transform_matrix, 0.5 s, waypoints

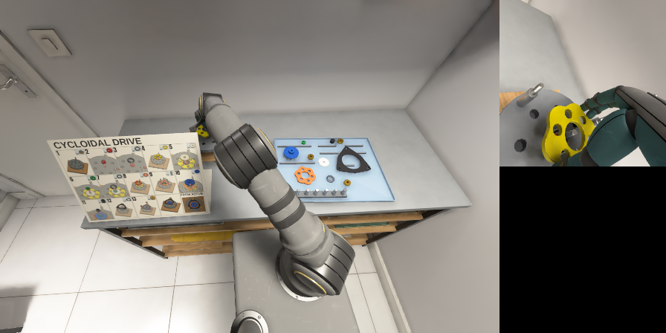R 583 268 121, 5 -4 -100, 88 48 2, 71, tips 13 -1 105, 20 83 106, 5 82 105. Base. Head -6 57. Camera 10 152 690, 55 -6 -83, -10 -99 0
matrix: -0.473 0.880 0.045 0.583 0.879 0.475 -0.041 0.268 -0.058 0.020 -0.998 0.121; gripper: 0.071; thumb: 0.013 -0.001 0.105; index: 0.020 0.083 0.106; middle: 0.005 0.082 0.105
base: 0.000 0.000 0.000
head: -0.103 0.987

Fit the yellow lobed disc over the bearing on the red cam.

matrix: -0.476 0.877 0.065 0.581 0.875 0.480 -0.059 0.268 -0.083 0.028 -0.996 0.096; gripper: 0.058; thumb: 0.013 0.008 0.105; index: 0.020 0.079 0.106; middle: 0.006 0.079 0.106
